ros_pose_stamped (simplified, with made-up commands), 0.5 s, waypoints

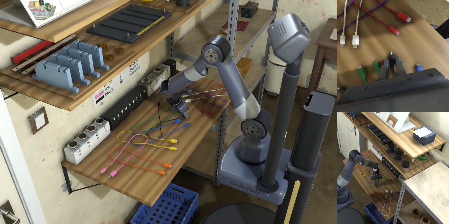R 446 -86 936, -20 -43 -88, -90 43 0, 19. Base. Camera -216 1256 2085, 39 -69 -60, -88 -48 -1
pose: {position: {x: 0.4465, y: -0.0864, z: 0.9356}, orientation: {x: 0.519, y: -0.819, z: 0.131, w: 0.205}}
gripper: {position: 0.0189}
base: {forward: 0.0000, left: 0.0000, turn_left: 0.000}

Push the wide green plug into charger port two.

pose: {position: {x: 0.4464, y: -0.0865, z: 0.9462}, orientation: {x: 0.520, y: -0.819, z: 0.131, w: 0.204}}
gripper: {position: 0.0279}
